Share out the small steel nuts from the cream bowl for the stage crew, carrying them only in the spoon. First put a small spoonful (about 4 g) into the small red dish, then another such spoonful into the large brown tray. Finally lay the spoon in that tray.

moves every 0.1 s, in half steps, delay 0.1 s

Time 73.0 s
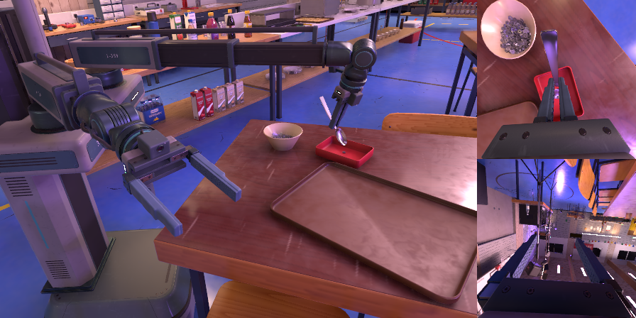C529 R486560332566517427575500567080e429549397 L568609492482595525583502555008e555549485

R499460502e501460498 L499458502e499460502
R499476502e500478500 L499476502e499478502
hold
L499498502
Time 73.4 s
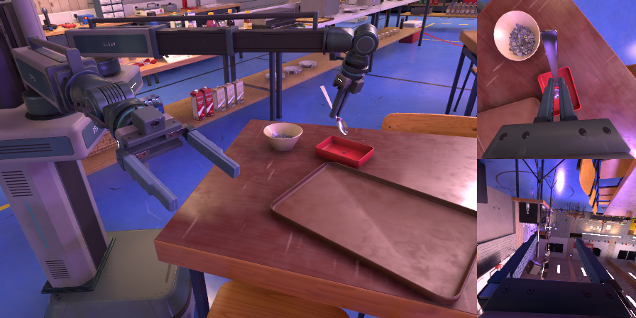C529 R486553332566517427575500567080e429541397 L568601492482595524583502555008e555541485

hold
R496496502
hold
L491496506
L479494512503500499500
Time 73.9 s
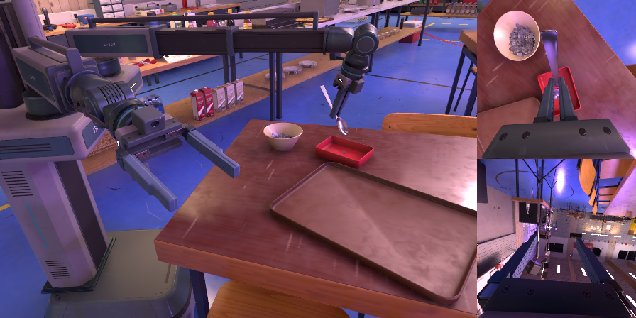C529 R486553332566517427575500567080e429542397 L568602492482595524583502555008e555541485

L460492523504500501500
L440492531505500503500
L424490543505500503500
L414490547507500505500
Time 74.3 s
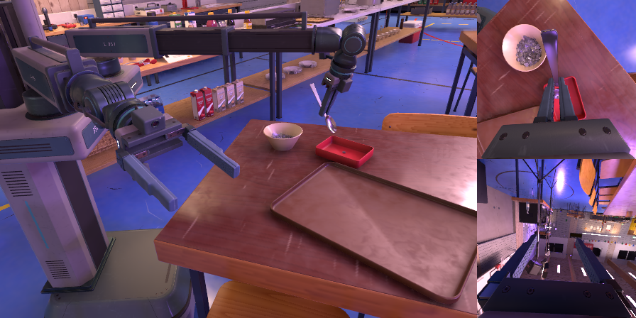C529 R486553332566517427575500567080e429541397 L558601497481594527583501555008e548541487

L411490548508500506500
L411490548508500506500
L414490547508500506500
L414490547508498506500
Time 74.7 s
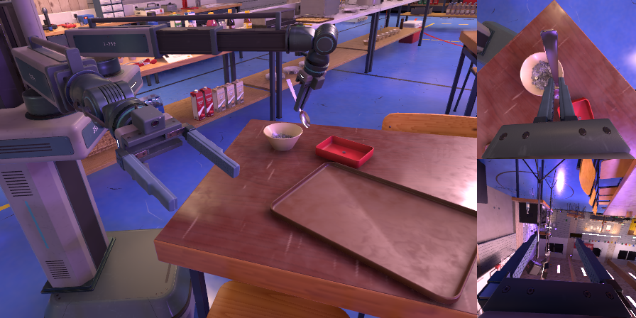C529 R486553332566518427575500567080e429541397 L540599507478592532583501555008e532541494

L418490545507498505500
L425492541507500505500
L444492532505500503500
L465494519
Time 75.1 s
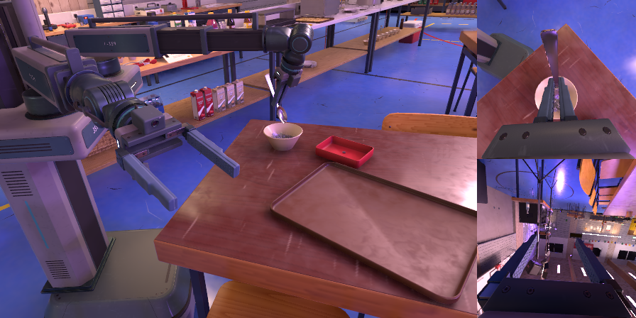C529 R486553332566518427575500567080e429541397 L523598516475590536583501555008e516541500

L482496509502500501500
hold
L499498502
hold
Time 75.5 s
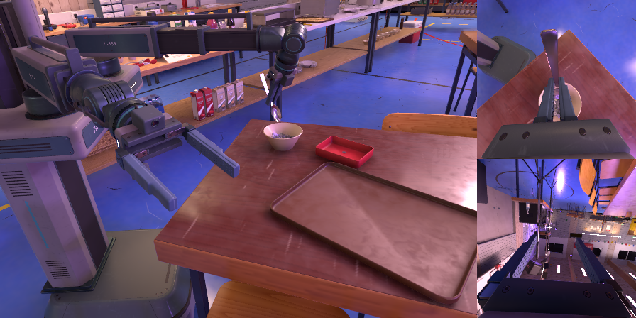C529 R486553332566518427575500567080e429541397 L520597518474589537583501555008e512541502

hold
R499504502e500510500 L497506501e501510498
R499520502e500524500 L497522501e501524498
R499538502e500538500 L499538502e500538500
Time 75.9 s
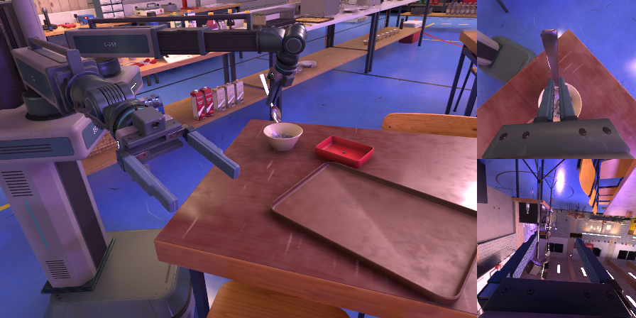C529 R486554332566517427575500567080e429542397 L520599518474589537583501555008e512542502

R497548501e500546500 L499548502e499546502
R497548501e500546500 L499548502e498546503
R496540502e500544500 L497544501e500544500
R498528503e499536502 L499530502e501536498
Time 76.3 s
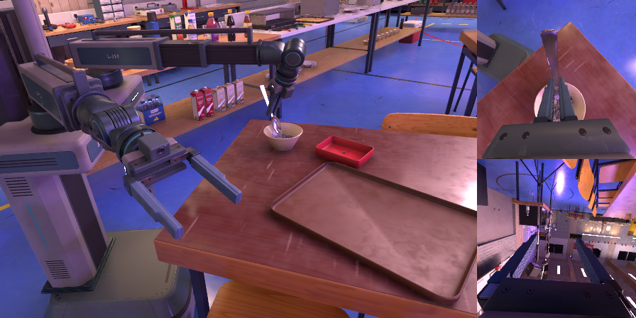C529 R486564332566518427575500567080e429551397 L520609518474589537583501556008e512551502

Re500516500 L499512502e501516498
R499498502
hold
hold
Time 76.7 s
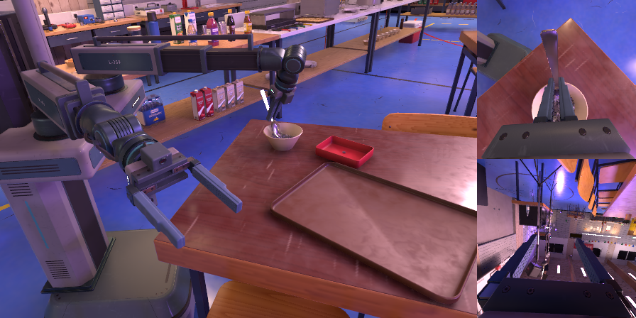C529 R486567332566517427575500567080e429556397 L520612518474589537583501555008e512556502

hold
hold
L498500499498500499500
L499502497497500498500
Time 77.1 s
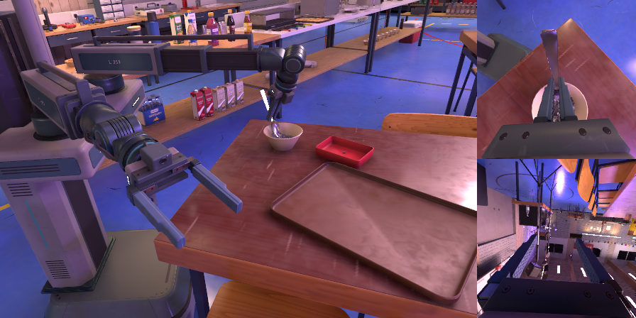C529 R486567332566517427575500567080e429555397 L520612518474589537583501555008e512555502

L501504496493498495500
L502508494490498493500
L503510492488500492500
L505512489485500490500
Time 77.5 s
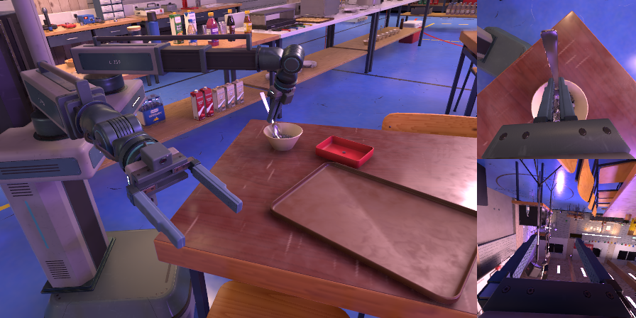C529 R486567332566517427575500567080e429556397 L521613516477592532583501556008e511556503

L506512487485500490500
L505510489485500490500
L505510489485500490500
L505508493484500489500
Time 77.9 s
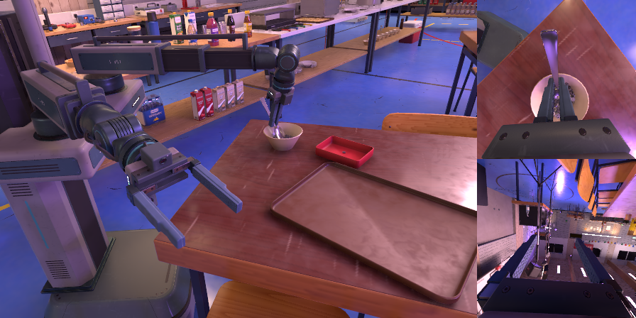C529 R486567332566517427575500567080e429556397 L522616514484596522583501556008e508556506

L503506495485500490500
L502504497485500490500
L502504497485500490500
L502502497484500489500
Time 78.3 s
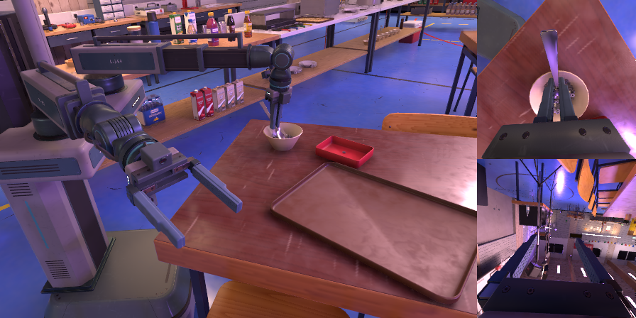C529 R486567332566517427575500567080e429556397 L523618512491599511583501556008e505556511

L501502498484500489500
L499500497485500490500
L499498497487500491500
L500498500488500492500
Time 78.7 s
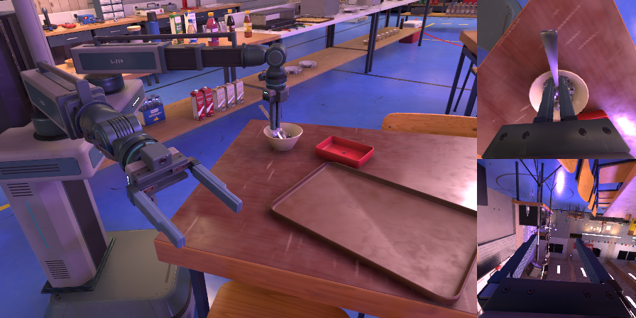C529 R486567332566517427575500567080e429556397 L524618512499600500583501556008e500556516

L500498500490500493500
L500496500490500493500
L498496499488500492500
L498496499488500492500
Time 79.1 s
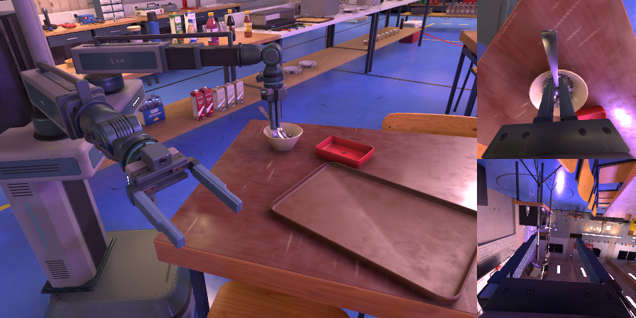C529 R486567332566517427575500567080e429556397 L524618511504600492583501556008e497556520

L500494500488500492500
L500494500490500493500
L500494500490500493500
L498492499488500492500
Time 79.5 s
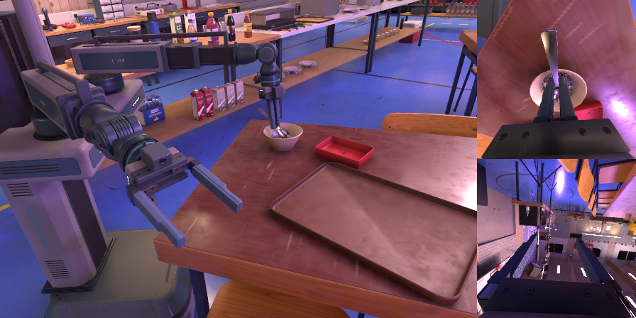C529 R486567332566517427575500567080e429556397 L524617511509598485583501556008e494556524

L500492500490500490500
L499490502488500492500
L498488503487500491500
L495486504485500490500
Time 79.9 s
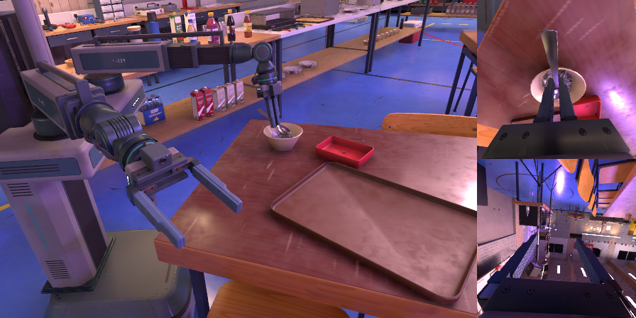C529 R486567332566517427575500567080e429556397 L524616511515596476583501556008e490556528

L494484505484500489500
L494482508484500489500
L494480508482500487500
L492478509482500487500
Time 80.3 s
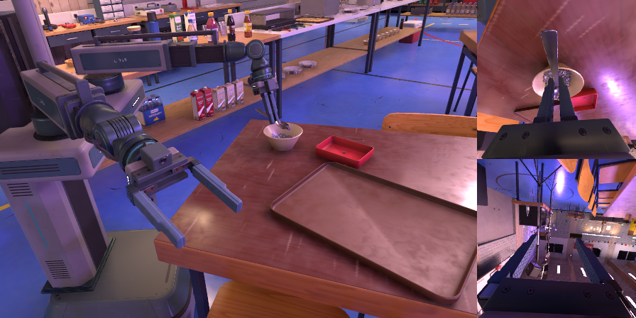C529 R486567332566517427575500567080e429556397 L523613512523591466583500556008e485556534

L492478509484500489500
L494480508487500491500
L497484505490500493500
L497490505493500495500
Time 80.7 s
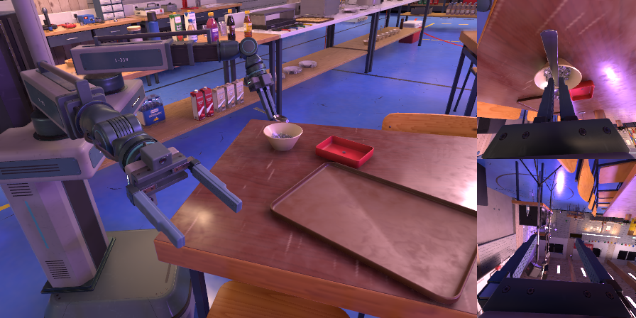C529 R486567332566517427575500567080e429556397 L522609514529585456583500556008e479556541

hold
hold
L498498499
hold
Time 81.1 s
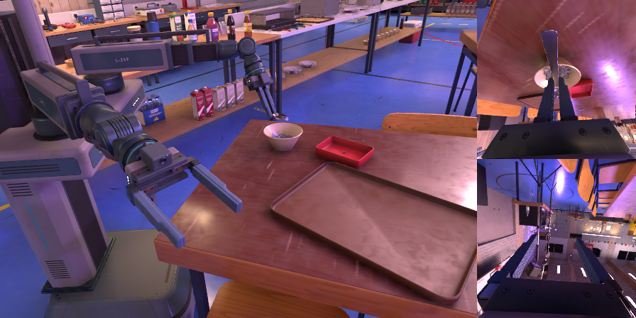C529 R486567332566517427575500567080e429556397 L522608514531584454583500556008e478556543

hold
hold
R497492501 L499492502
R497480501e500484500 L499480502e499484502
R497468501e500472500 L499468502e499472502
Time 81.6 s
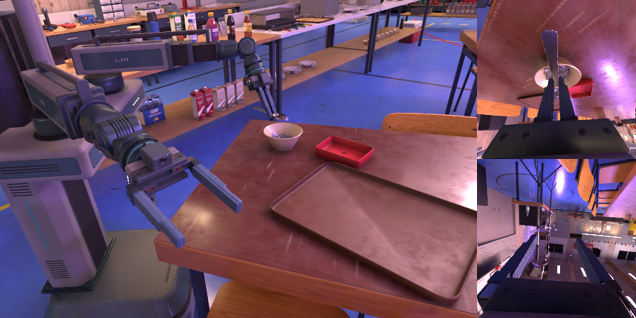C529 R486566332566517427575500567080e429555397 L522608514531584454583500556008e478555543

R499466502e500470500 L497468501e500470500
R499476502e500480500 L497478501e498480499
hold
hold
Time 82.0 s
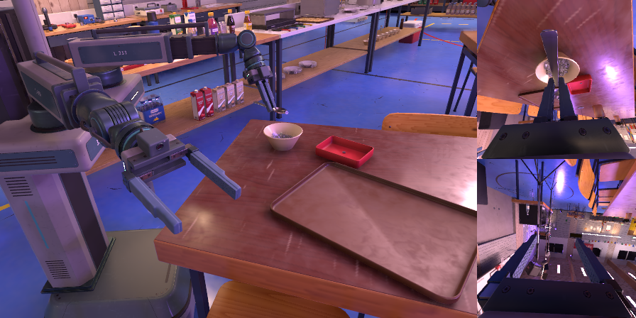C529 R486561332566517427575500567080e429550397 L522602514530584454583500556008e478550543

hold
L499500502502500501500
L499502502503500502500
L498506503507500505500
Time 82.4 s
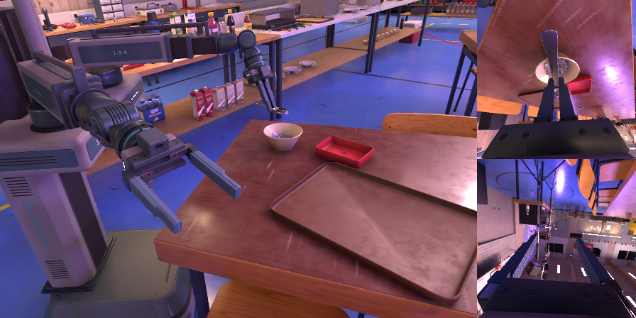C529 R486561332566517427575500567080e429550397 L522603514530584455583500556008e478550542

L497512505510500507500
L497514505513500509500
L497516505516500509500
L497516505518500510500
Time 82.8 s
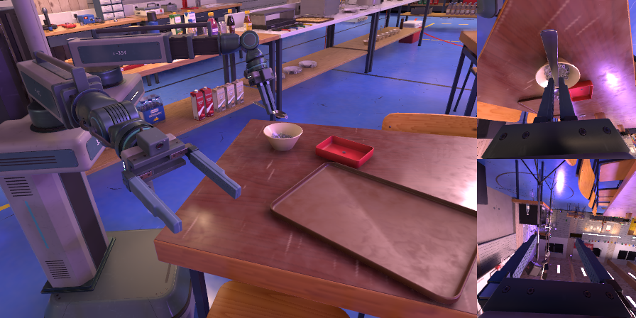C529 R486561332566517427575500567080e429550397 L522606515525589462583500556008e480550540

L497514505516500511500
L498512503515500510500
L498510503515500510500
L496508502513500509500
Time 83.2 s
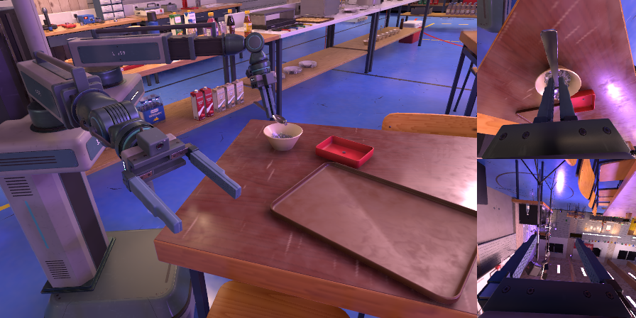C529 R486561332566517427575500567080e429550397 L521609515518594473583500556008e484550535

L498506503512500508500
L499504502508500506500
L499502502505500503500
hold
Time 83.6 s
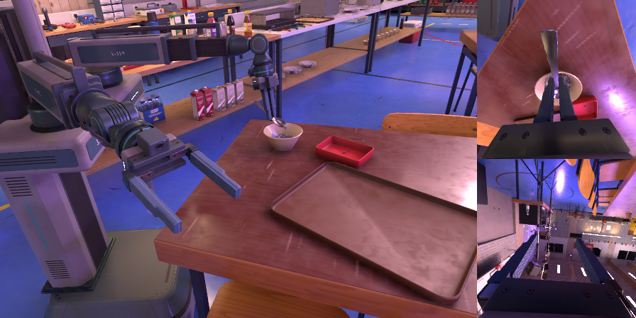C529 R486561332566517427575500567080e429550397 L521611516513597480583500556008e488550531

hold
L497498501500500500500
hold
hold
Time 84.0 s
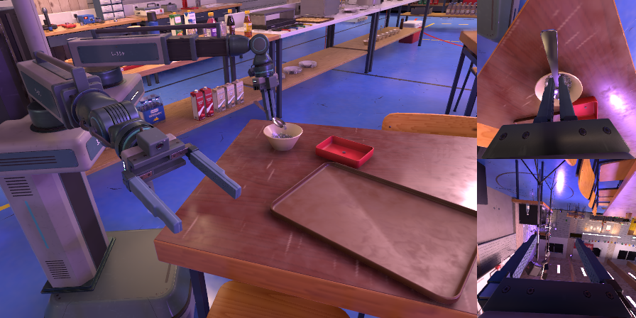C529 R486561332566517427575500567080e429550397 L521611516513597481583500556008e488550531

L499498502502500501500
L499500502503500502500
L500500500507500505500
L500502500508500506500
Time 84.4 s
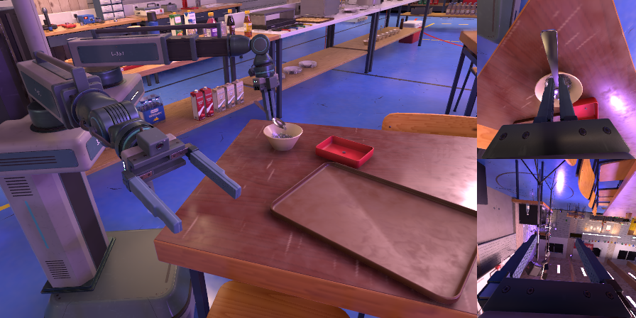C529 R486561332566517427575500567080e429550397 L521611516511598482583500556008e489550530

L500502500507500505500
L498500499503500502500
L498500499502500501500
hold
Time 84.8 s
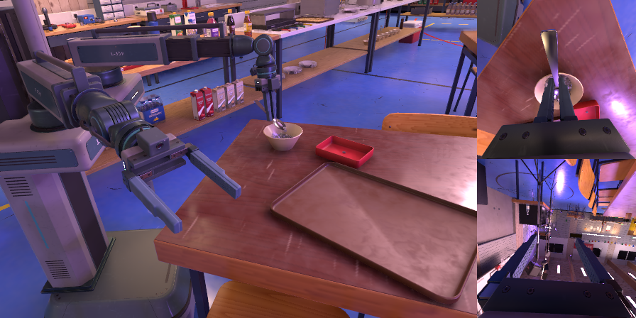C529 R486561332566517427575500567080e429550397 L521612515508599487583501556008e491550527

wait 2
L499498502500500500500
L499500502502500501500
L499500502505500503500
L500502500508500506500
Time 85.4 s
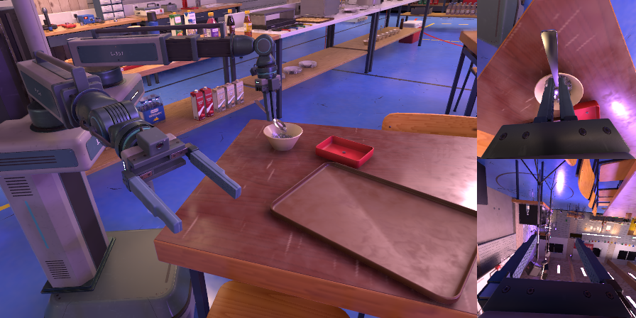C529 R486561332566517427575500567080e429550397 L521612515508599488583501556008e492550527

L498500499507500505500
L498500499503500502500
L497498501502500501500
hold
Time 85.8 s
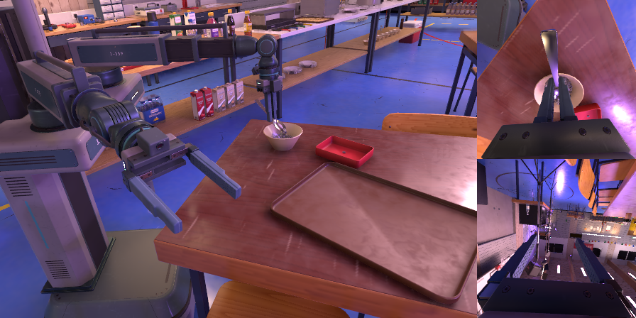C529 R486561332566517427575500567080e429550397 L521612515505600492583501556008e494550524

hold
L500498500502500501500
L500500500503500502500
L500500500505500503500
